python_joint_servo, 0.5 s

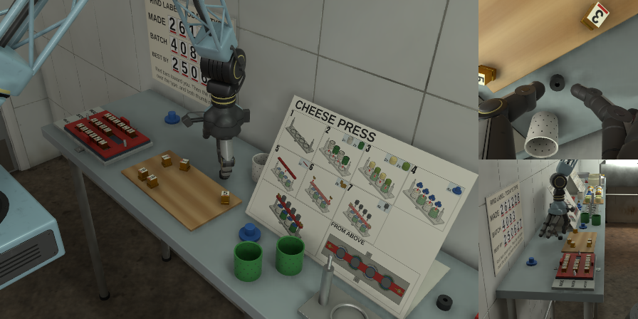R joints 14 39 18 113 -21 30 -37, 664 10 44, 1 2 -100, 57 82 2, 38, tips 0 -32 175, 30 125 156, 0 29 178, -30 119 162. Torso joints 498. Camera -25 -728 735, 59 58 -56, 71 -71 1
arm.servo_j([0.238, 0.689, 0.309, 1.972, -0.361, 0.526, -0.647])
arm.gripper.move(0.038)
arm.move_thumb(0.000, -0.032, 0.175)
arm.move_index(0.030, 0.125, 0.156)
arm.move_middle(0.000, 0.029, 0.178)
arm.move_ring(-0.030, 0.119, 0.162)
torso.move(0.498)

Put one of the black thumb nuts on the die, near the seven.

arm.servo_j([0.228, 0.710, 0.296, 1.972, -0.370, 0.504, -0.639])
arm.gripper.move(0.039)
arm.move_middle(0.000, 0.030, 0.178)
arm.move_ring(-0.030, 0.124, 0.157)
